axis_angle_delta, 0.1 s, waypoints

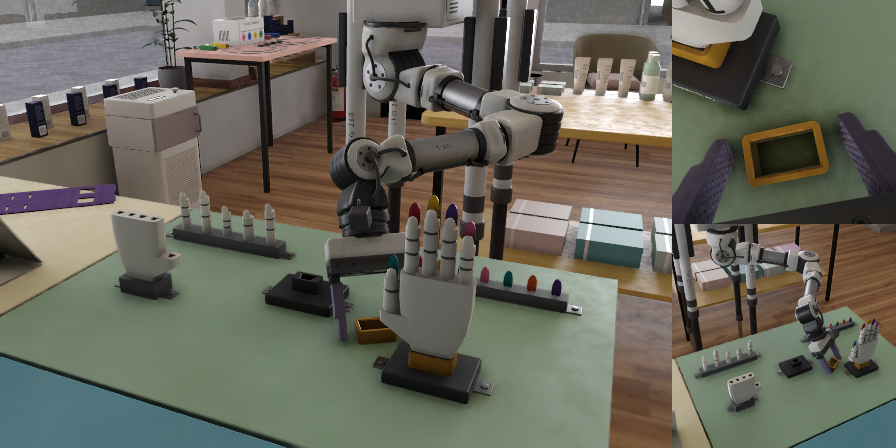R 821 230 16, 44 34 -83, 59 -81 -2, 78. Base. Camera 1477 521 459, -82 -44 -38, -47 88 -1

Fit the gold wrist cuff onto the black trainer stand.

position: -0.1 0.2 0.2; rotation: 0.12 0.94 -0.31 0.3
base: 0.0 0.0 0.0
